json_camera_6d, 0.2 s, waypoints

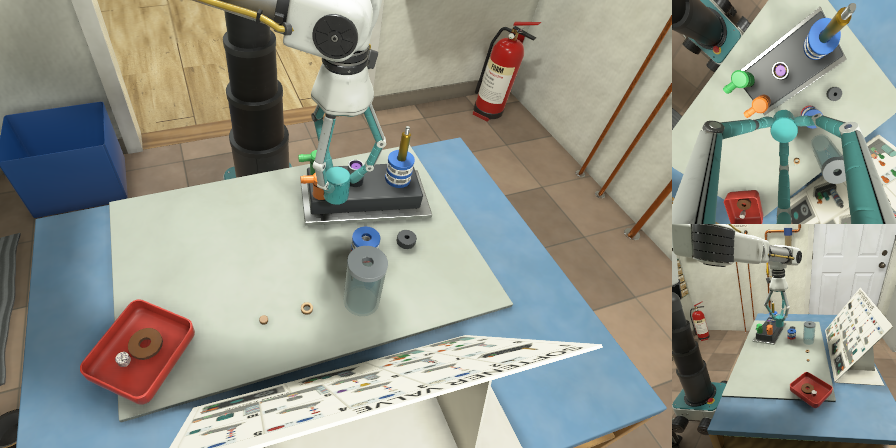R 2 -76 772, -4 65 76, 53 66 -53, 35, tips 0 -24 199, 21 12 199, -20 12 199. Base. Camera 1484, 5 -65 -76
{"arm": {"position": [0.002, -0.076, 0.772], "rotation": [0.847, -0.378, 0.373, 0.530, 0.659, -0.534], "gripper": 0.035, "thumb": [0.000, -0.024, 0.199], "index": [0.021, 0.012, 0.199], "middle": [-0.020, 0.012, 0.199]}, "base": [0.000, 0.000, 0.000]}

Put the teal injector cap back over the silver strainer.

{"arm": {"position": [0.014, -0.100, 0.776], "rotation": [0.675, -0.542, 0.501, 0.737, 0.534, -0.414], "gripper": 0.020, "thumb": [0.000, -0.014, 0.196], "index": [0.008, 0.005, 0.195], "middle": [-0.006, 0.003, 0.195]}, "base": [0.000, 0.000, 0.000]}
